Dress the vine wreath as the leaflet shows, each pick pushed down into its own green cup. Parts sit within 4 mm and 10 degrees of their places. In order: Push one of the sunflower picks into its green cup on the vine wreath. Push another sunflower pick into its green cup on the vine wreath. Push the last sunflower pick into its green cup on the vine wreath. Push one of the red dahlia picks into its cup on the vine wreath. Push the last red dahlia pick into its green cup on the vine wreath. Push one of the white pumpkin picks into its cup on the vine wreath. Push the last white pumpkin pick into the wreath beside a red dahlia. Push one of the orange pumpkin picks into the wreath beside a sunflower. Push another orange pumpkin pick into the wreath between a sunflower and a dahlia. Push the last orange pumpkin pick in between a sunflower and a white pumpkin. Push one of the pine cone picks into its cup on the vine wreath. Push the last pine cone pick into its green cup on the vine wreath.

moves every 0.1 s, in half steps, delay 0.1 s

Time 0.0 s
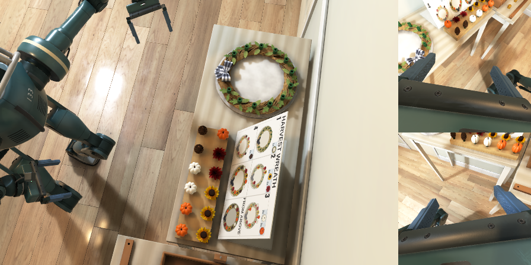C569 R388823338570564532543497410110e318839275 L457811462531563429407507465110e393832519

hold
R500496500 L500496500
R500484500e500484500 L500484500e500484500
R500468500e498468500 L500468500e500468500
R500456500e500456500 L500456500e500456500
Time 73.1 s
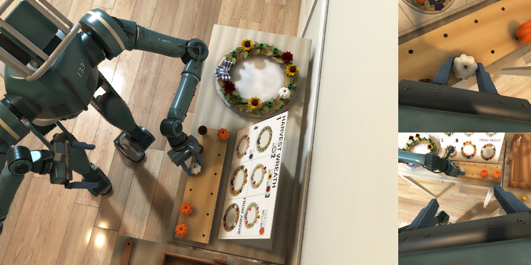C569 R420798341576564513519497402110e336814297 L492873358536582456423501437045e491827455

L500500500500500500493
L500500500500500500504
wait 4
L500474500
L500446500
L504420507
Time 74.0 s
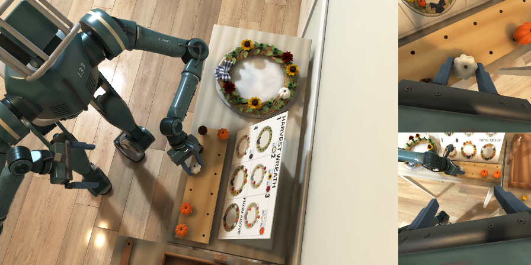C569 R420798341576564513519497402110e336814297 L492869358536582456422501437045e491826455

L511408521500498500500
L527424551500492500500
L541456579500486500500e507462574
L550482596500482500500
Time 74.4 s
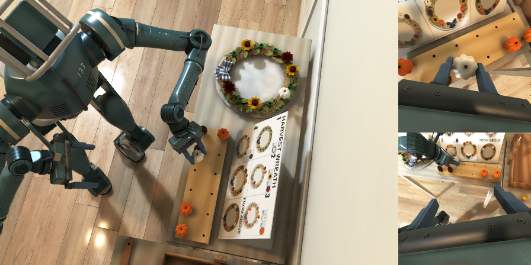C569 R420798341576564513519497402110e336814297 L496852366538582457425501434045e494819459

L553498599502482500500
L553504599502482500500
L554504601500482500500
L553502601500484500500
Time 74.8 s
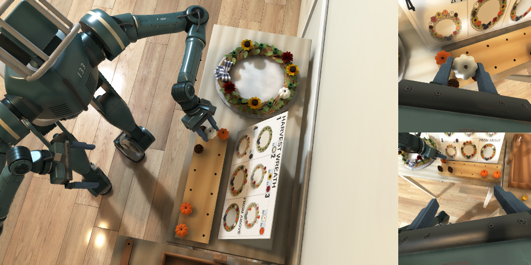C569 R420798341576564513519497402110e336814297 L508852387543582463435501424045e492813480

L553502601500484500500
L553502601500482500500
L553504601502482500500
L553504601502482500500
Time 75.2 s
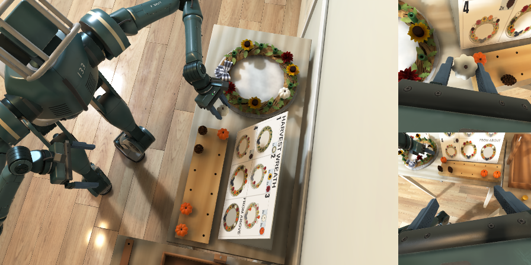C569 R420798341576564513519497402110e336814297 L519852409548582469445501417045e484804499

L554502603500482500500
L553502601500482500500
L553502601500482500500
L553504601500482500500
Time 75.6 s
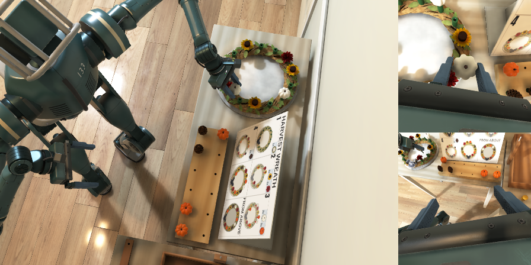C569 R420798341576564513519497402110e336814297 L531853432551582476457501410045e474793511

L553504601500482500500e465472527
L553502601500482500500e471478520
L554502603500480500500e473482518
L552504603500480500500
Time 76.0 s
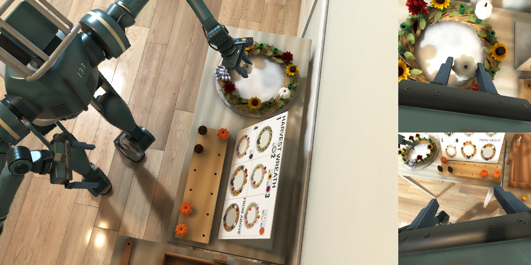C569 R420798341576564513519497402110e336814297 L543853454554582483469500405045e466786517

L552504603502480500500
L552504603502482500500
L551506598500488498500
L541506579500492498500
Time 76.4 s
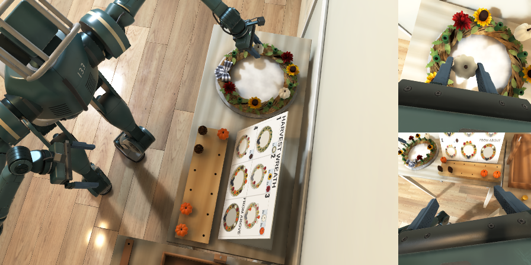C569 R420798341576564513519497402110e336814297 L554854476556583491483500402045e464784519

L531504561
L516502530
L504502509500498500500
L500500500
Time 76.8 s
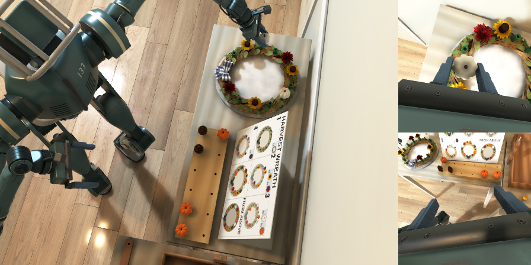C569 R420798341576564513519497402110e336814297 L560855486556582492485501401045e464784519

hold
hold
hold
L521502497
L547504492
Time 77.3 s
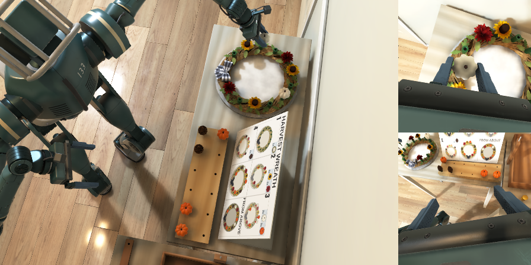C569 R420798341576564513519497402110e336814297 L560855486556582493486501401045e464784519

L562508490
L561510492
L538518495
L515526497
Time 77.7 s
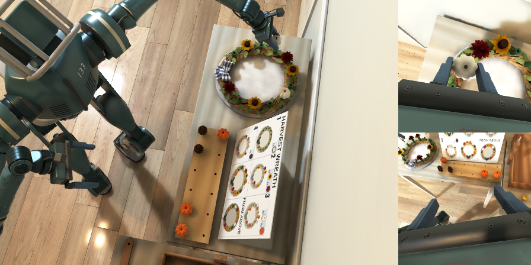C569 R420798341576564513519497402110e336814297 L572857484556583492486500401045e472792513

L504528501
L500528500
L500528502
L500528500
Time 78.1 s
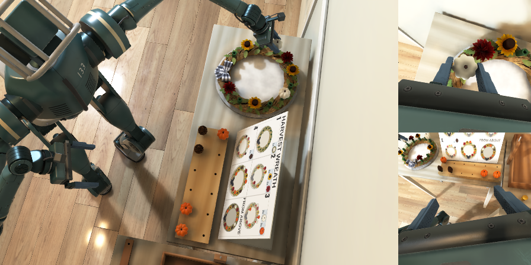C569 R420798341576564513519497402110e336814297 L573864484556582492486500401045e474794511

L500518500
L500506500
hold
hold
L500504500500500500511
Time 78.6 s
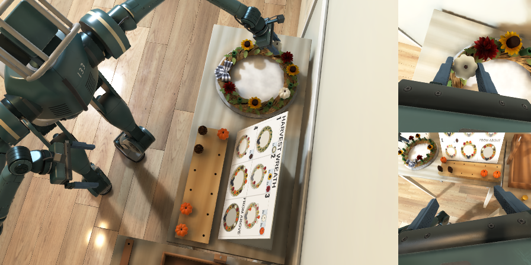C569 R420798341576564513519497402110e336814297 L573866484556582492486500401045e475795511

hold
L500502500
hold
hold
hold
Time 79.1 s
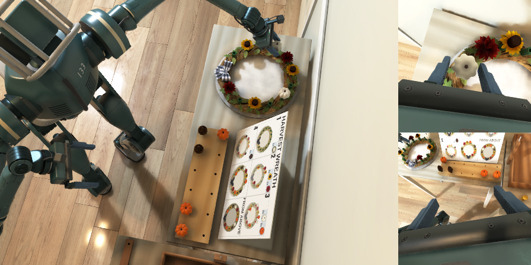C569 R420798341576564513519497402110e336814297 L573867484556582492486500401056e475795511

L494476501
L484452496500502500504
L472440477500504500500
L462444452500506500500
